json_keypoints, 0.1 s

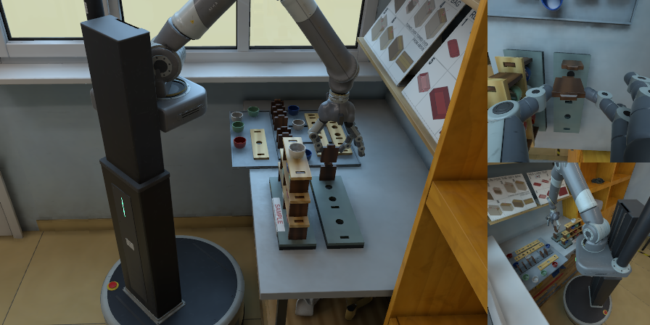R 381 -431 177, 0 1 -100, 74 -67 -1, 48, tips 0 -37 175, 30 96 176, 0 34 177, -30 94 176. Base. Camera -738 -1117 1015, 59 57 -58, 70 -71 1
{"arm": {"points": [381.6, -432.2, 296.7, 356.1, -408.4, 176.9, 406.3, -454.1, 176.4], "thumb": [0.0, -37.2, 175.4], "index": [30.3, 95.8, 175.8], "middle": [0.0, 33.9, 177.5], "ring": [-30.3, 94.5, 176.2]}, "base": [0.0, 0.0, 0.000]}

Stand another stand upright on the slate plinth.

{"arm": {"points": [353.9, -475.0, 277.6, 333.9, -456.7, 157.7, 373.3, -492.8, 157.5], "thumb": [0.0, -21.8, 171.6], "index": [30.3, 94.9, 175.6], "middle": [0.0, 11.3, 170.8], "ring": [-30.3, 94.2, 176.3]}, "base": [-0.2, 0.0, 0.001]}
